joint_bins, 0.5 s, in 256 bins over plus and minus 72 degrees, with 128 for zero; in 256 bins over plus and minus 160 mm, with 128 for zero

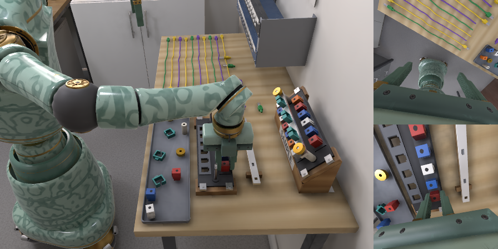R joints 114 62 -112 69 128 -95 140, 565 -510 44, 0 0 -100, 96 -27 0, 22. L joints 136 21 -99 101 -94 106 -136, 457 48 228, 0 0 -100, 0 -100 0, 110. Torso joints 204. Camera 360 -968 625, 18 72 -67, 96 -27 -4

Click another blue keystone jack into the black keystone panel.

129 128 128 127 129 126 128 85 128 128 128 128 128 128 128 255 128
